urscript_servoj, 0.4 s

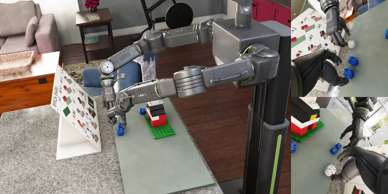R joints 81 26 -94 51 125 -62 -72, 628 -130 66, 0 0 -100, 11 99 0, 45, tips 13 11 104, 20 68 105, 5 68 105, -8 34 55, -18 33 50. L joints 95 15 -120 71 101 -28 6, 622 -4 67, 0 0 -100, -67 75 0, 45, tips 13 -11 105, 20 -68 105, 5 -68 105, -9 -34 55, -18 -33 50. Torso joints 810. Base. Camera 670 1156 853, -13 -86 -50, -97 21 -9
servoj([1.4155, 0.4599, -1.6482, 0.8826, 2.1799, -1.0868, -1.2486]) # right
rq_move(113) # right
set_thumb([0.013, 0.011, 0.104]) # right
set_index([0.020, 0.068, 0.105]) # right
set_middle([0.005, 0.068, 0.105]) # right
set_ring([-0.008, 0.034, 0.055]) # right
set_little([-0.018, 0.033, 0.050]) # right
servoj([1.6577, 0.2692, -2.0920, 1.2431, 1.7565, -0.4866, 0.1056]) # left
rq_move(113) # left
set_thumb([0.013, -0.011, 0.105]) # left
set_index([0.020, -0.068, 0.105]) # left
set_middle([0.005, -0.068, 0.105]) # left
set_ring([-0.009, -0.034, 0.055]) # left
set_little([-0.018, -0.033, 0.050]) # left
set_torso([0.810])
set_base([0.000, 0.000, 0.0000])

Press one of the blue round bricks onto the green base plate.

servoj([1.4154, 0.4594, -1.6481, 0.8816, 2.1800, -1.0874, -1.2491]) # right
rq_move(112) # right
set_thumb([0.013, 0.011, 0.105]) # right
set_index([0.019, 0.068, 0.105]) # right
set_ring([-0.008, 0.034, 0.054]) # right
servoj([1.6007, 0.2556, -2.0966, 1.2037, 1.7358, -0.4550, 0.0931]) # left
rq_move(112) # left
set_thumb([0.013, -0.010, 0.105]) # left
set_index([0.020, -0.069, 0.105]) # left
set_little([-0.017, -0.033, 0.050]) # left
set_base([0.000, 0.000, -0.0001])
